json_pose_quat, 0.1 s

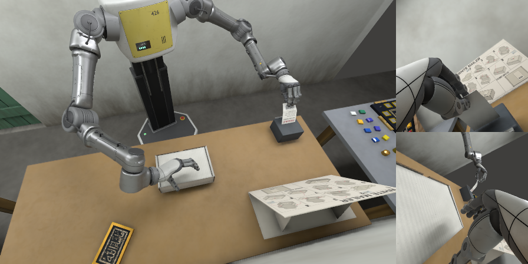R 723 -134 114, 37 39 -84, -33 90 27, 99, tips 9 -7 134, 25 108 136, 7 108 135, -11 109 131. L 655 489 169, 70 -20 -68, -65 20 -73, 0, tips 18 -44 133, 25 -57 135, 6 -58 134, -11 -55 130. Base. Camera 994 -220 877, -48 27 -83, 48 88 0
{"right": {"position": [0.723, -0.134, 0.114], "rotation": [0.217, -0.134, 0.951, 0.175], "gripper": 0.099, "thumb": [0.009, -0.007, 0.134], "index": [0.025, 0.108, 0.136], "middle": [0.007, 0.108, 0.135], "ring": [-0.011, 0.109, 0.131]}, "left": {"position": [0.655, 0.489, 0.169], "rotation": [0.240, -0.547, 0.736, -0.317], "gripper": 0.000, "thumb": [0.018, -0.044, 0.133], "index": [0.025, -0.057, 0.135], "middle": [0.006, -0.058, 0.134], "ring": [-0.011, -0.055, 0.130]}, "base": [0.000, 0.000, 0.000]}

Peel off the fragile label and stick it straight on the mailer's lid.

{"right": {"middle": [0.007, 0.109, 0.135]}, "left": {"position": [0.654, 0.489, 0.179], "rotation": [0.240, -0.547, 0.736, -0.319], "thumb": [0.016, -0.048, 0.131], "index": [0.024, -0.053, 0.133], "middle": [0.006, -0.055, 0.133]}}
